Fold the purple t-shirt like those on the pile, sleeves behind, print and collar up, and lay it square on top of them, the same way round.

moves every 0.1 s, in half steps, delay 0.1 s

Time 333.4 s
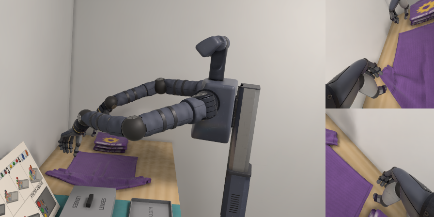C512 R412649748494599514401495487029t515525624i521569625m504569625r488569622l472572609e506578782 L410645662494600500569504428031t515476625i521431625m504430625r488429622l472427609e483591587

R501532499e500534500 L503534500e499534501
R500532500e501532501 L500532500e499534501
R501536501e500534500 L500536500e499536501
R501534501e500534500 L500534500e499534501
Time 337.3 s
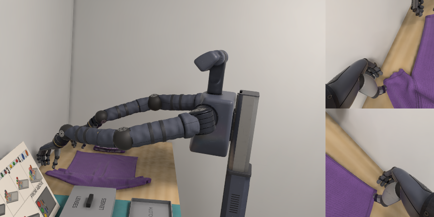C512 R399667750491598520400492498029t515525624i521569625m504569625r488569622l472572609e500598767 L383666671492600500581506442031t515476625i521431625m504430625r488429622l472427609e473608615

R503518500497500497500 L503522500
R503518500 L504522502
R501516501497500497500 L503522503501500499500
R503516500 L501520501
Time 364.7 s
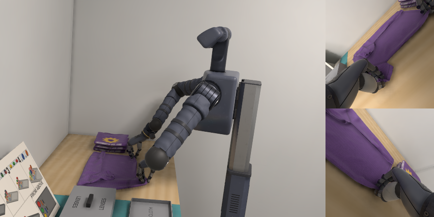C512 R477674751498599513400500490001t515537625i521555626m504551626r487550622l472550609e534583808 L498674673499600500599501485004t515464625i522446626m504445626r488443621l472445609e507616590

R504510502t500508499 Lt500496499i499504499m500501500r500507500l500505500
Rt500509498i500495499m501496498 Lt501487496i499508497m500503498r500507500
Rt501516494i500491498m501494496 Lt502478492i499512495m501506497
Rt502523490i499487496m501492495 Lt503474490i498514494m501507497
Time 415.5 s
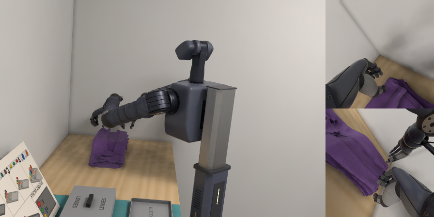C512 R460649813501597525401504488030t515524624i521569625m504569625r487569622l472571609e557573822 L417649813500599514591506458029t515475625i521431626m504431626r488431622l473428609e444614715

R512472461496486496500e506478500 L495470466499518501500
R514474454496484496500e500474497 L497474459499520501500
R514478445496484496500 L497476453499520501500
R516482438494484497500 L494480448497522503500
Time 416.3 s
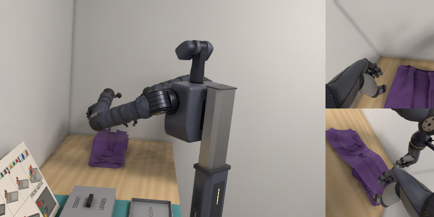C512 R466640791501598520407508464029t515524624i521569625m504569625r487569622l472571609e557566822 L415639793499599511573508432029t515475625i521431626m504431626r488431622l473428609e431613691

R506500475496494498500 L499498479499508501500
R503500489 L499500490
hold
hold
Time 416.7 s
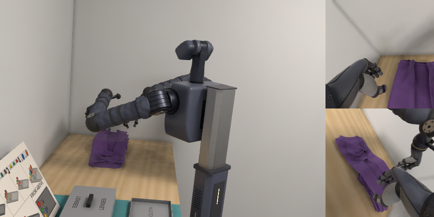C512 R467640786501598518408508461029t515524624i521569625m504569625r487569622l472571609e557566822 L414638789499599511569509429029t515475625i521431626m504431626r488431622l473428609e430613687

R500500494500498500500t500501500i500499500m500499500r500499500l500499500 L502500496499502499500t500499500i500501500m500501500r500501500l500501500
R502500490500494500500t501504500i500497500 L502498490499504499500
R499498482499490501500t500501500i500499500 L500496480500506500500
R499496473497486500500t501503500i500498500m500499500 L501496472499510501500m500501500
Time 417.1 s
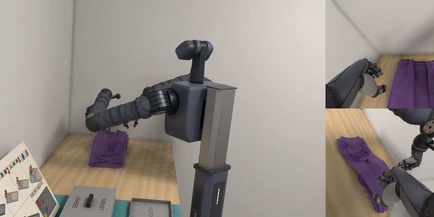C512 R467640785501598518409508459027t515525624i521568626m504569625r487569622l472571609e556566822 L415638788500599510569508428028t515474625i521432626m504431626r488431622l473429609e430613687

R499496462496480501500t500499500i500501500 L501496460497512500500
R498496455496476501500 L501496452497516500500
R497496445496470501500e482504493 L503496442497520500500
R496496438496466501500 L502496435496522501500
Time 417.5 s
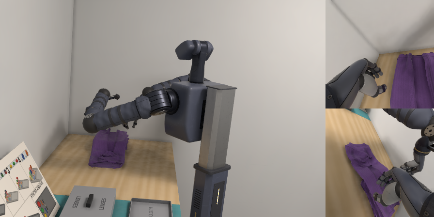C512 R467639776497599515417506444026t515526624i521567626m504568625r487568622l472570609e553568820 L415638778500600508560507420027t515474625i521432626m504432625r488432622l473429609e428612674

R497496433496464501500 L502496429496524501500
R497496433494464500500 L503496428494524500500
R497498433494464500500 L503496431496524501500
R497500436497466500500 L503500431497524500500
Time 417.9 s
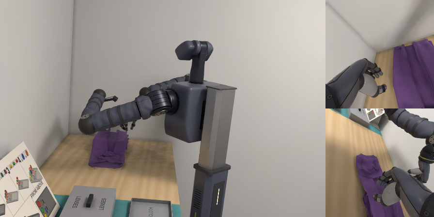C512 R466638763493599511433503426027t515526624i521567626m504568625r487568622l472570609e549571819 L415637765500600506547505412027t515474625i521432626m504432625r488432622l473429609e427609662

R496500438497466500500 L502500432497522500500
R494500439497466500500 L503500434497522500500
R496504440500468500500e458516474 L504502435497522500500
R497506442501468501500e460514472 L504508435497522500500
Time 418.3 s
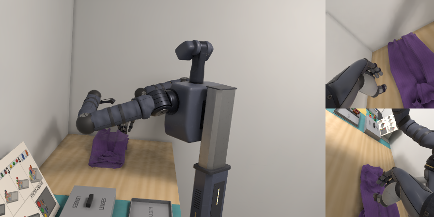C512 R465638749491599506454502411027t515526624i521568626m504568625r487568622l472570609e541576814 L416637750500600504531504405027t515474625i521432626m504432625r488432622l473429609e428604647

R496514443500468500500e458518468 L506514436497520500500
R496522443500470500500 L509522437497520497500e517466442
R494526445500470503500 L508528439499520499500
R496534446500470503500 L508536439497520500500
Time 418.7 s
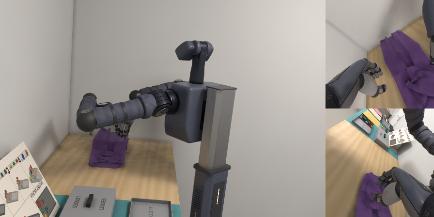C512 R463641737490599505476502403027t515526624i521568626m504568625r487568622l472570609e532580808 L417640736500600502516502401027t515474625i521432626m504432625r488432622l473429609e431596633

R497540448500470503500e466546461 L513542441497520500500
R497542450500472503500e473564460 L511546442499518499500
R495546452501474504500e483582459 L513550444499518499500
R495548455501474504500e486582453 L513550447499516501500
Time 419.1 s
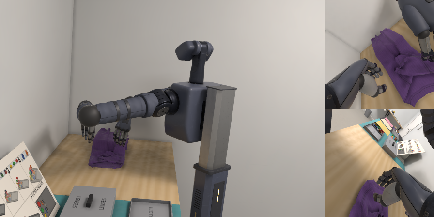C512 R462649725487599502498502400027t515526624i521568626m504568625r487568622l472570609e525590799 L419648723501600501502501400027t515474625i521432626m504432625r488432622l473429609e435588623

R497546462500478503500e490566457 L512548455499514501500
R498538469500482503500e491544464 L511540462500512500500
R498532474501486504500e491522473 L508534470499510499500
R499526482500488503500 L506528478499508499500
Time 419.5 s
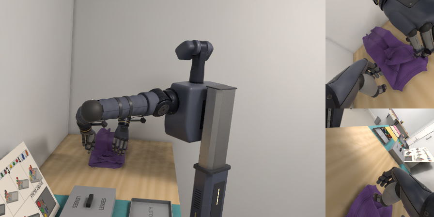C512 R461659717484599500515502401027t515526624i521568626m504568625r487568622l472570609e522604790 L421658713500600500491500400027t515474625i521432626m504432625r488432622l473429609e438582619

R499516487499492501500 L506518486
R500510494 L504510490500502500500
R500504497501498501500
hold
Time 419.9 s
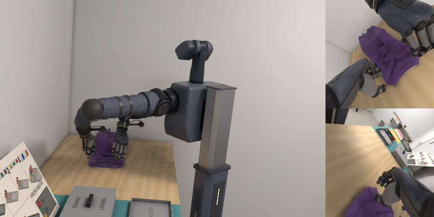C512 R461663714483599499521502402027t515526624i521568626m504568625r487568622l472570609e521607787 L422663710501600500487500401027t515474625i521432626m504432625r488432622l473429609e438581618

L500500500
hold
hold
R501504501 L501504501
R501510501 L501508501
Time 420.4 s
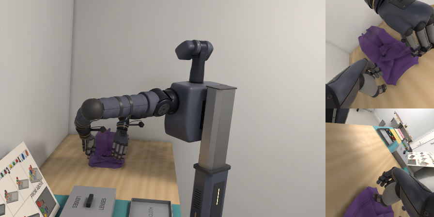C512 R461663713483599499521503402027t515526624i521568626m504568625r487568622l472570609e520606787 L422663709500600500487500401027t515474625i521432626m504432625r488432622l473429609e438581618

R501516501 L501516501
R501520499499502499500e506522494 L500522500
R501524499e507530490 L500524500499502501500
R501524501e507526490 L501524501
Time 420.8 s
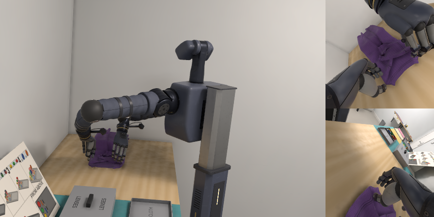C512 R461666713483599499521503402027t515526624i521568626m504568625r487568622l472570609e521609786 L422666710501600500487500401027t515474625i521432626m504432625r488432622l473429609e438583619

R501524501e503518492 L501524501
R501524501501500499500e502512493 L500524503
R501518501e502510493 L499518501501500501500
R500510500e502506496 L500510500
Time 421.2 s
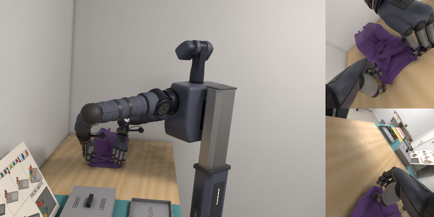C512 R461671714484599499521503402027t515526624i521568626m504568625r487568622l472570609e522613784 L423672710500600499486499401027t515474625i521432626m504432625r488432622l473429609e437587620

L501504501
R501502499 L501502501
hold
hold
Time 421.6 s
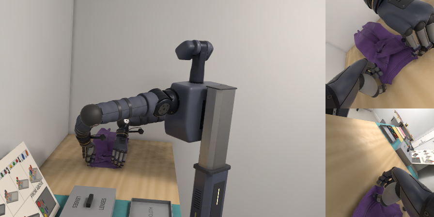C512 R461673714484599500521503402027t515526624i521568626m504568625r487568622l472570609e523614784 L422673710499600500486500401027t515474625i521432626m504432625r488432622l473429609e437588620

R500502500
R500504500 L500502500
R500506500 L500506500
R499506501 L500506500
R499506501 L500506500
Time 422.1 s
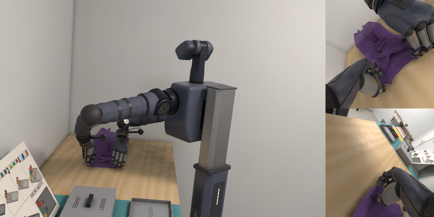C512 R461674714484599500521503402026t515526624i521568626m504568625r487568622l472570609e523615783 L422674710500600500486500401027t515474625i521432626m504432625r488432622l473429609e437588620

R500506500
R500508500 L501504499
R499508501
Rt500500501i500501500 L499506499
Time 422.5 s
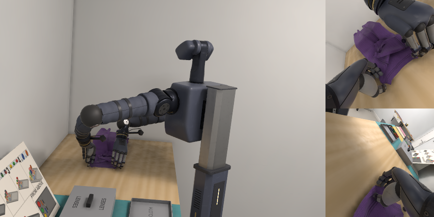C512 R461674713484599499520503402027t515525624i521567625m504568625r487568622l472570609e523615783 L423674710499600500486500401026t515474625i521433626m504432625r488432622l473429609e437589620

Li500499500
hold
Ri500501500
L499506499
R499506501 Li499498500m500499500
hold
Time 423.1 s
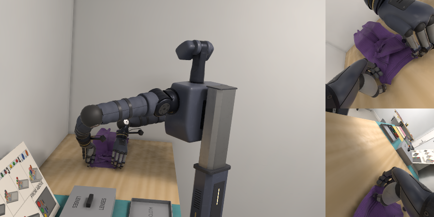C512 R461674714484599500520503402026t515526625i521568625m504568625r487568622l472570609e523615783 L423674710499600500486500401027t515474625i521433625m504432625r488432622l473429609e437589620

hold
Rt500506500i500496500m500495500r500495500l500495500 L500506500t500494500i500503501m500505500r500505500l500505500
R498506504 L499506501
R498506507t500506499i500496500m500495500r500494500l500495500 L500506503t500494499i501504500m500505500r500505500l500505500
Rt500507499i500496500m500495500r500494500l500495500 L500508503t500494500i500506500m500505500r500505500l500505500
R498506504i500496500m500495500r500494500l500495500 L499508501t500495500m500505500r500505500l500504500
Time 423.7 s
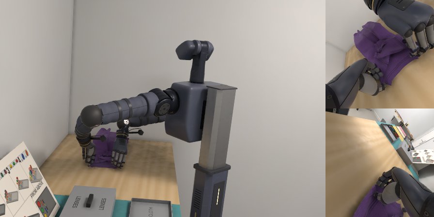C512 R461674714484599500520503402019t514530625i521564625m504563625r487563622l472566609e523615783 L423674711499600500486500401017t515469625i521436625m504437625r488436622l472434609e437589621

R498506504499500499500i500496500m500495500r500494500l500495500 L499506501i500504500m500505500r500505500l500505500
R497506506t501504500i500495500m500495500r500494500l500495500 L499508501t500495500i500505500m500505500r500505500l500505500
R497506506t501504500i500495500m500495500r500494500l500495500 L500508503t500495500i500505500m500505500r500505500
Rt501504500i500495500m500494500r500494500l500495500 Lt499494500i500505500m500505500r500505500l500505500
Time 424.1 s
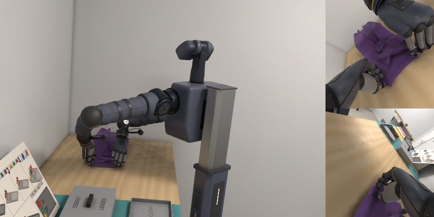C512 R461674715484599500520503402010t514534624i521560625m504558626r487556622l472560609e523615784 L423674712499600500486500401008t516464625i521441625m504442625r488442622l472440609e437590621

Rt501505500i500494500m500494500r500494500l501495500 Lt499494500i500506500m500506500r500505500l500505500
R499508501t501505500i500494500m500494500r500494500l501495500 Lt500493500i500506500m500506500r500505500l500505500
Rt501506499i500494499m500494499l500495500 Lt500493499i500506499m500506499r500505500l500505500
R499508501t501501499i500493498m500495499l500495500 Li500506498r500505500l500506500
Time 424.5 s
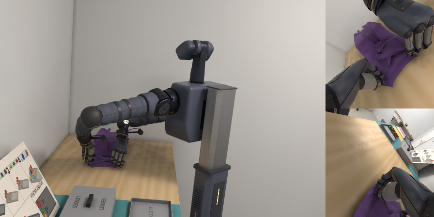C512 R461674715484599499520503402002t514536625i521555626m504551626r487549622l472553609e523615784 L423674713499600500486500401000t515458626i521446626m504448626r487448622l472446609e437590621

R499506501t501504499i500496499m500498499l500497500 Lt501489496i500508497m500504498
Rt502512497i499495498m500497498 Lt502482493i499511496m501505498
Rt503520494i499492497m501496497 Lt502476491i498514495m501507497
Rt503524491i499489495m501494496 Lt503477491
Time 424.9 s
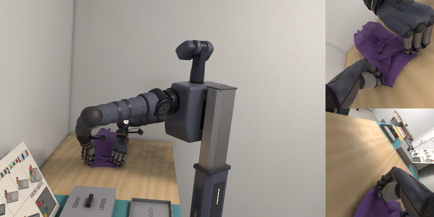C512 R461674715484599499520503402000t514537625i521551625m504549626r487547622l472549609e523615784 L423674712499600500486500401000t514455625i522449626m504452625r487453622l472451609e437590621

Rm501494497
hold
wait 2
R501500501 L499500499
R500492503501500499500 L497492500
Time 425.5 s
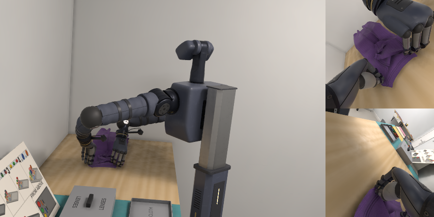C512 R461674716484599499520503402000t514539624i522551625m504549626r487547622l472549609e523615784 L423674712499600500486500401000t513455625i520449626m504452625r487453622l472452609e437590621

R500476503503502497500 L497476500501498499500i500514494
R501462501503504497500 L497462503t504477491
R503454503504504499500 L500454503503496500500
R501452507504504499500 L501452504503496500500
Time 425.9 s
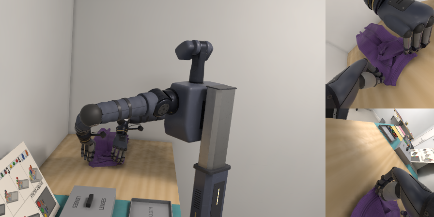C512 R461669716486599502519504402000t514540624i522551625m504549626r487547622l472549609e522613785 L422669712500600501487501401000t514453624i523449626m504452626r487453622l472452609e437588620

R500454508506506497500 L498454507503496500500
R500454508506506497500 L498454510504498499500t501502500i498501499m500498499r500496500l500498500
R500456508504506499500 L498456510504498499500t501504500m500498500l501496500
R500458508503506500500e497470514 L500458508503496500500
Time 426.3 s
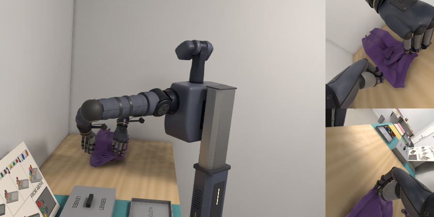C512 R461658718487599506515508401000t514540624i522551625m504549626r487547622l472549609e521607787 L422658714500600504489504401000t514455625i523448626m504450625r487452622l472451609e438582618

R500468508501506499500 L500468508t501496498i499505499m501501500
R500480506501504499500 L500480506t501497499i499504499l500499500
R500492503 L500492503m500500499
Lt501499500i499503499
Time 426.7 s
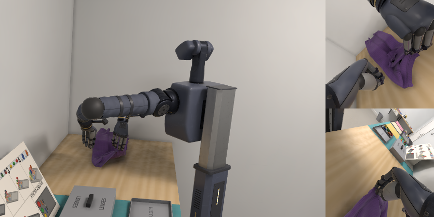C512 R461652720488599508511509401000t514540624i522551625m504549626r487547622l472549609e521602790 L422653716500600504491504400000t514457625i521449626m504450626r487449622l473448609e438580618

Lt501499499i500500499
Lt501498499
hold
Lt501496499
hold
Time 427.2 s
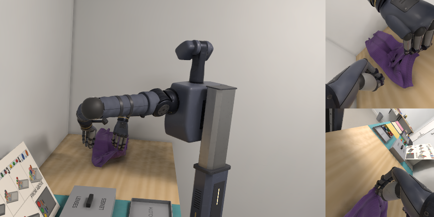C512 R461653720488599508511509401000t514540624i522551625m504549626r487547622l472549609e521602790 L422653715500600504491504400000t513459625i521451625m504450625r487449622l473447609e438580618

hold
Lt501497498
Li501499500
hold
Lt501495499m500501500
Lt501495499i500499500
R500502500 Lt501497499i501494502m500499501r500498500l499498500
R500504497497500500500 L500502500t501507500i501489502m500492501r500492500l499492501
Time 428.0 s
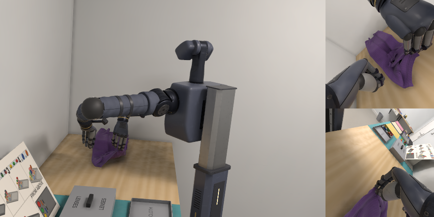C512 R461653720488599508511509401000t514540624i522551625m504549626r487547622l472549609e521602790 L422653715500600504491504400000t513459624i522451625m504450625r487449622l473447609e438580618

R500512494496498498500 L501504499t501519500i502477502m499481501r500481500l499484501
R499520490493496498500 L502510496t500523501i500477500m500479501r500478500l500482501
R499526487493496498500 L502512493499502501500i499484499m500485499l501485499
R499530487493496498500 L500514492497504500500t500508500i499491498m501492499
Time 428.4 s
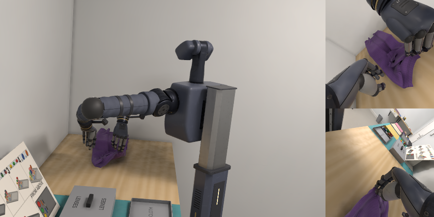C512 R461655718489599505513506401000t514540624i522551625m504549626r487547622l472549609e521604788 L422654715500600504491504400025t514473624i523433628m503434626r487433622l471433610e438580618

R497532489493494498500 L500514492i499498499l501495499
R497534489 L503514492497502500500
R497534489499496501500 L503514492t501500500
R499534490498496504500 L503514492497502500500i499501499
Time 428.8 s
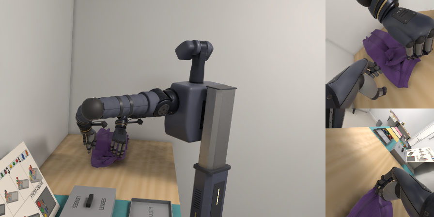C512 R460662715490599500516502401000t514540624i522551625m504549626r487547622l472549609e521609785 L422657713500600503489503401040t514481624i522425626m504426625r487425622l473424609e438580618

R502532493498496507500 L502514493497504500500
R503532494500496508500 L500514494
R502528496501496507500 L500512494
R500518497501498507500e500502500 L502506496
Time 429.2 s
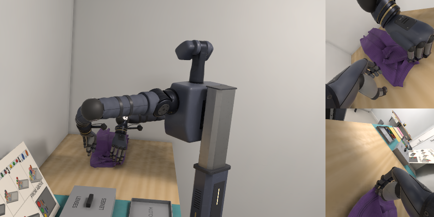C512 R460669714485599499519502402000t514540624i522551625m504549626r487547622l472549609e522614783 L422660712500600501487501401040t515481624i521426625m504426625r487425622l473424609e438581618

R499510499 L500502497
hold
hold
hold
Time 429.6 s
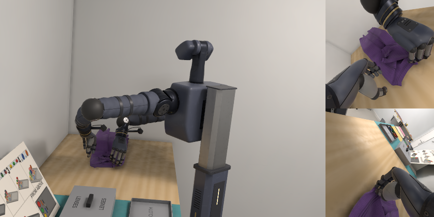C512 R460672713482598499520503402000t514540624i522551625m504549626r487547622l472549609e522614783 L422661711500600501487501401040t515481624i521426625m504426625r487425622l473424609e438581618

hold
L504504499t500498500r500503500l500502500
L509510497499500501500t501493499i500502500m500501500
L514520498t500497500m500502500
L516526499497500500500t500495499m500501500
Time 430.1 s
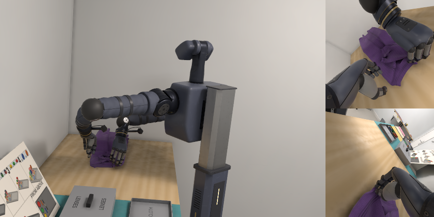C512 R459672713482598499520503402000t514540624i522551625m504549626r487547622l472549609e522614783 L423662711500600501487501401038t515479624i521426625m504426625r487427622l473425609e438581618

L513530499t500490498i500505499m500503499
L510530499t500499500i501500500m500500501
L507532499t500504501i500500501m500500501
L504532499i500498501
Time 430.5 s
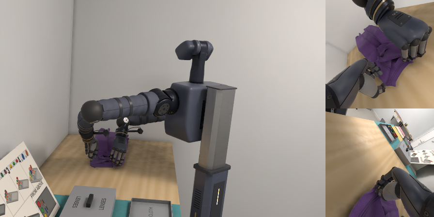C512 R459672713482598499520503402000t514540624i522551625m504549626r487547622l472549609e522614783 L426668710500600499487499401026t515471623i521430624m504429625r487428622l473426609e438584619

L503524500
L501516501
hold
hold
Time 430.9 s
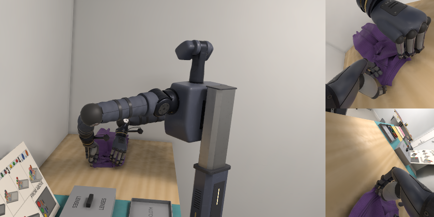C512 R459672713482598499520503402000t514540624i522551625m504549626r487547622l472549609e522614783 L426673710500600499487499401034t515478624i521429625m504428626r487428622l473426609e438587620

Lm500501499
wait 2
L500502500
L500504500
hold
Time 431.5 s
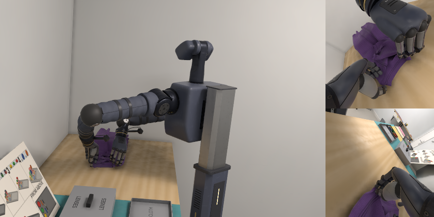C512 R460672713482598499520503402000t514540624i522551625m504549626r487547622l472549609e522614783 L426674710500600499487499401034t515478624i521429625m504429625r487428622l473426609e438588620

L500504500
Lm500499501
L501504499
hold
L500506500
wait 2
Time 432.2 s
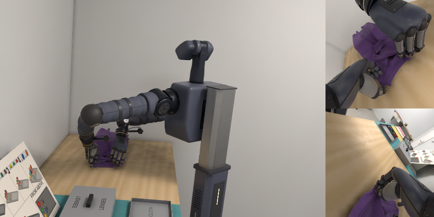C512 R460672713482598499520503402000t514540624i522551625m504549626r487547622l472549609e522614783 L426674710500600500487500401034t515478624i521429625m504429625r487428622l473426609e438588620

hold
R500500500 Li501498501
hold
Lm499498501
Li500498500
L501506499
Li500497500m500498501
hold
Lt500495500i500503500m500503500r500505500l500504500
Li500504500m500505500l500505500
Lt500495500i500504500r500506500l500505500
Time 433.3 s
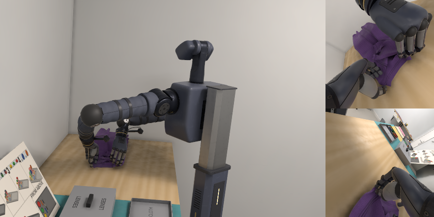C512 R460672713482598499520503402000t514540624i522551625m504549626r487547622l472549609e522614783 L426674710500600500487500401033t515477624i521429625m504429625r487429622l473426609e438588620

Lt500495500i500504500m500505500r500506500l500505500
Lt500496500i500504500m500505500r500506500l500505500
Lt500496500i500504500m500505500r500506500l500505500
Lt500496500i500504500m500505500r500506500l500505500
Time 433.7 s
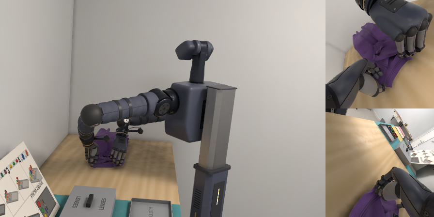C512 R460672713482598499520503402000t514540624i522551625m504549626r487547622l472549609e522614783 L427674711500600500487500401021t515471624i521434625m504435625r487437622l472433609e438588620

L500508497t500495500i500504500m500505500r500506500l500505500
Lt500495500i500504500m500505500r500506500l500505500
Lt500495500i500504500m500505500r500506500l500505500
Lt500495500i500504500m500505500r500506500l500505500
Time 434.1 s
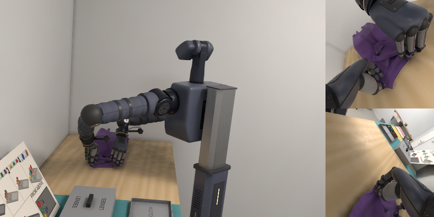C512 R460672713482598499520503402000t514540624i522551625m504549626r487547622l472549609e522614783 L427674711500600500487500401011t515466625i521439625m504440625r487444622l472439609e438588620

Lt499495500i500504500m500505500r500506500l500505500
Lt499494499i500504500m500505500r500506499l500505500
Lt499493499i500505500m500505500l500505500
Lt500493499i500505500m500506500l500505500
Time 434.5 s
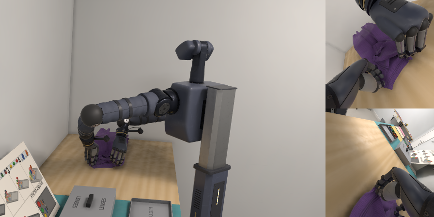C512 R460672713482598499520503402000t514540624i522551625m504549626r487547622l472549609e522614783 L427674711500600500487500401004t515462625i521442625m504444625r487451622l472445609e438588620

L499506496t500494500i500505500m501500500l501504500
Lt499494500i500506500
Li500506499
Lt499496499m500502500
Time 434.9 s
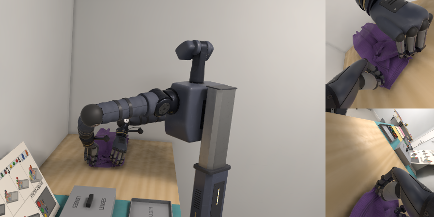C512 R460672713482598499520503402000t514540624i522551625m504549626r487547622l472549609e522614783 L426674711500600500487500401000t516457625i521446626m504446626r487453621l473450609e438588620

Lt500489496i499508497m500505499
Lt501481493i499512496m500507498
Lt502477491i498514495m500508497
hold
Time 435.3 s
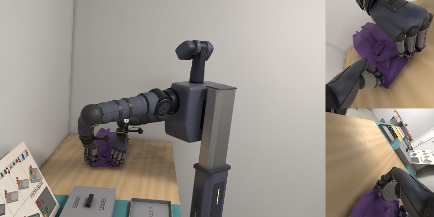C512 R460672713482598499520503402000t514540624i522551625m504549626r487547622l472549609e522614783 L426674711500600500487500401000t515455625i521448626m504449625r487453621l473451609e438588620

Lt503478491i498515494
L501506499
Lm501504498
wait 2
L501508499
hold
L501506499
